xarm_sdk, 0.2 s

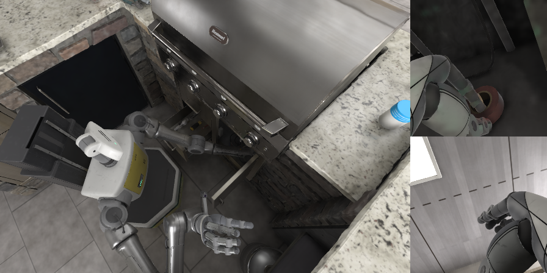R 593 -244 836, 91 -3 42, -41 -30 86, 104, tips 9 -10 133, 25 112 135, 7 113 135, -11 113 131. L 851 203 -9, 17 -13 -98, -96 21 -19, 1, tips 16 -37 134, 20 -60 135, 7 -49 67, -11 -46 60. Camera 523 -249 1395, -6 42 -90, 100 6 -4
right.set_servo_cartesian([592.9, -243.9, 835.8, 64.2, -16.4, 95.9])
right.set_gripper_position(850)
right.move_thumb(8.8, -10.0, 133.1)
right.move_index(24.9, 112.3, 134.9)
right.move_middle(6.5, 112.7, 135.3)
right.move_ring(-11.4, 113.1, 131.3)
left.set_servo_cartesian([851.2, 203.3, -9.3, -168.9, -5.1, -103.6])
left.set_gripper_position(8)
left.move_thumb(16.4, -37.1, 133.8)
left.move_index(19.5, -59.7, 135.5)
left.move_middle(6.9, -48.7, 67.4)
left.move_ring(-11.2, -46.3, 60.1)

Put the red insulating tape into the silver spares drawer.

right.set_servo_cartesian([593.4, -244.1, 846.6, 64.2, -16.4, 95.9])
right.move_thumb(8.8, -9.9, 133.1)
right.move_index(24.9, 112.2, 134.9)
right.move_ring(-11.4, 113.0, 131.4)
left.set_servo_cartesian([851.5, 202.4, 1.2, -168.9, -5.1, -103.6])
left.set_gripper_position(0)
left.move_thumb(19.3, -60.0, 125.1)
left.move_index(21.4, -38.8, 125.8)
left.move_middle(7.0, -48.3, 67.2)
left.move_ring(-11.1, -46.1, 59.8)
